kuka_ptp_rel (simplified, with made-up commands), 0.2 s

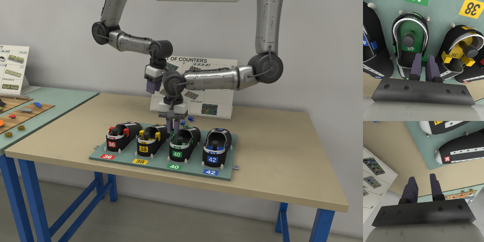R joints -25 37 -60 131 -8 -102 -10, 33 -179 186, -6 -23 -97, 97 -23 -1, 30. L joints 8 9 -68 93 10 -89 67, 234 -32 106, 0 1 -100, 0 -100 -1, 14. Torso joints 611. Base. Camera 1134 217 538, -89 -22 -39, -24 97 2

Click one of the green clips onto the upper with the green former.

R: PTP_REL {A1 -4.57, A2 -1.22, A3 5.98, A4 0.30, A5 1.92, A6 3.61, A7 10.63}
L: GRIP(0.0)
